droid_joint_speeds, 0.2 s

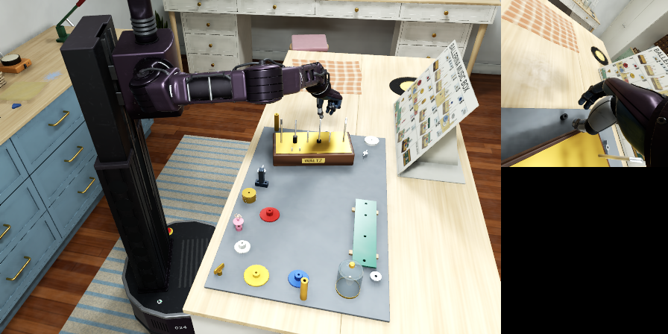R joints 104 25 -118 89 83 -36 34, 587 -17 986, -1 0 -100, 80 61 -1, 25, tips 12 20 104, 20 58 105, 5 58 105, -8 34 55, -18 33 49. Torso joints 683. Base. Camera 302 -1131 1704, 2 77 -64, 100 -6 -5

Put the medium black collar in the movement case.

[-0.35, -0.20, -0.09, -0.37, -0.12, 0.26, -0.09, 0.68, 0.000, 0.000, 0.000, 0.000, 0.000, 0.000, 0.000, 0.000, 0.000, 0.000, 0.000, 0.000, 0.000, 0.000, 0.000, 0.006, 0.000, 0.000, 0.00]
